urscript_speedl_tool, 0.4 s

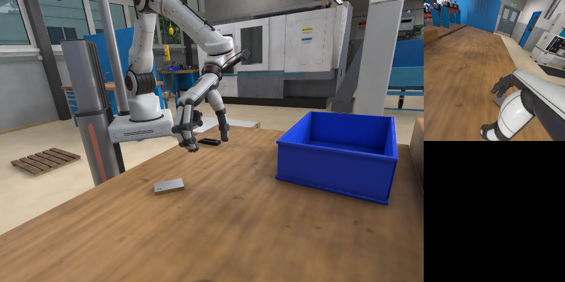R -25 223 619, 16 95 -26, -80 -3 -60, 90, tips 21 11 177, 34 122 178, 9 122 178, -14 57 93, -30 56 84. Camera 346, -2 34 94, 100 7 0

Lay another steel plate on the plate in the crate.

speedl(in_tool([-0.106, 0.142, 0.037, -0.06, -0.50, 0.50]), a=5)
rq_move(87)
set_thumb([0.000, 0.000, 0.000])
set_index([0.000, 0.000, 0.000])
set_middle([0.000, 0.000, 0.000])
set_ring([0.000, 0.000, 0.000])
set_little([0.000, 0.000, 0.000])
